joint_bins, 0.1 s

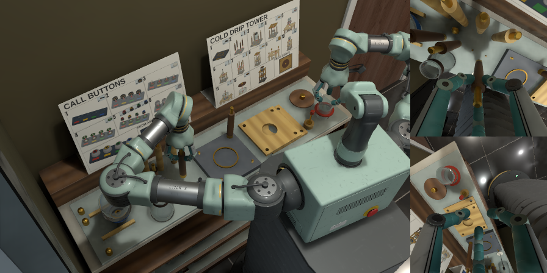R joints 95 53 -76 129 -122 128 76, 368 -233 249, -1 -1 -100, -72 69 0, 36, tips 0 -26 146, 22 13 146, -22 13 146. L joints 87 64 -81 125 -127 118 -5, 391 307 187, 1 0 -100, 90 -44 1, 18, tips 0 15 146, 15 -8 146, -16 -10 146. Torso joints 331. Base. Camera -392 571 1345, 56 -25 -79, -41 -91 0

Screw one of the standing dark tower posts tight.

132 119 122 123 131 122 92 66 128 128 128 128 128 128 128 128 128 123 120 135 133 124 138 177 35 128 128 128 128 128 128 128 128 128 128 128 128 128
